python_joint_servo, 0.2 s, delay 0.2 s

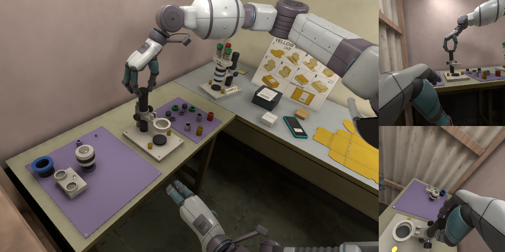R joints 124 54 -97 96 108 -53 -25, 770 -199 212, -1 -1 -100, 47 88 -1, 28, tips 21 32 153, 33 80 154, 9 81 154. L joints 1 12 -12 141 29 -42 9, 458 18 31, 32 -60 -73, -89 9 -46, 119, tips 21 14 152, 30 -130 154, 6 -130 154. Torso joints 421. Base. Camera 403 366 636, 22 -72 -65, -91 -39 13
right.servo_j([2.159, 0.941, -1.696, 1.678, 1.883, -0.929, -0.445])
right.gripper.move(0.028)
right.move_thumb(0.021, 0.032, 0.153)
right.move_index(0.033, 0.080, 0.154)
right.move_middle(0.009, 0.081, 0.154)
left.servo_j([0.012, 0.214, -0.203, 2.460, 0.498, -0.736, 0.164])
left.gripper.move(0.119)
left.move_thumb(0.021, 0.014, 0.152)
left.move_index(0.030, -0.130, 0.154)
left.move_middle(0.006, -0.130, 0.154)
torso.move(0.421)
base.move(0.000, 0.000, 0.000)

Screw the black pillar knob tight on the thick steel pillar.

right.servo_j([2.247, 0.974, -1.799, 1.857, 1.385, -0.868, 0.444])
right.gripper.move(0.013)
right.move_thumb(0.023, 0.048, 0.149)
right.move_index(0.032, 0.071, 0.152)
right.move_middle(0.009, 0.072, 0.151)
left.servo_j([0.013, 0.212, -0.203, 2.462, 0.495, -0.739, 0.163])
left.move_thumb(0.021, 0.013, 0.152)
